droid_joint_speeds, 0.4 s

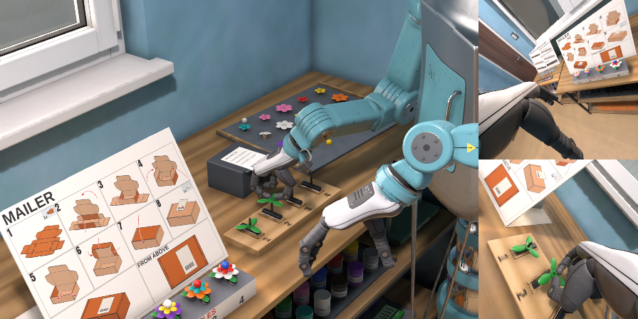R joints 12 13 -34 106 -17 -90 61, 428 -171 56, -6 -1 -100, 87 -48 -5, 0, tips 18 34 106, 19 55 108, 7 45 65. L joints 39 98 -42 129 68 -47 37, 408 387 294, 0 1 -100, -99 12 0, 96, tips 15 12 123, 21 -106 124, 4 -106 125. Torso joints 332. Base. Camera 654 1257 971, -9 -87 -49, -99 13 -4

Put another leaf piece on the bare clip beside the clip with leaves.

[-0.01, -0.01, -0.01, -0.07, -0.02, 0.06, 0.02, 1.00, 0.000, 0.000, 0.000, 0.000, 0.000, 0.000, 0.000, 0.000, 0.000, 0.00, 0.00, 0.00, 0.00, 0.00, 0.00, 0.00, 0.00, 0.000, 0.000, 0.000, 0.000, 0.000, 0.000, 0.000, 0.000, 0.000, 0.000, 0.000, 0.000, 0.000]
